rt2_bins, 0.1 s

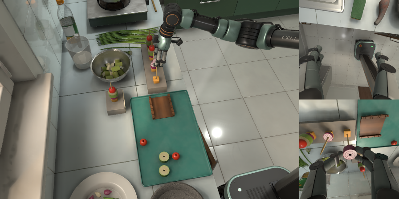R 552 -601 193, 28 4 -96, 8 99 7, 26, tips 0 -22 144, 12 21 146, -12 21 146. L 411 361 278, 0 0 -100, 0 -100 0, 126, tips 0 75 145, 12 -74 147, -12 -74 147. Base. Camera 734 153 1014, -10 -56 -82, -97 23 -3

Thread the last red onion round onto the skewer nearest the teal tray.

0 128 129 122 128 128 128 234 128 129 128 128 128 128 128 126 128 128 128 128 128 128 128 0 128 128 128 128 128 128 128 128 128 128 128 128
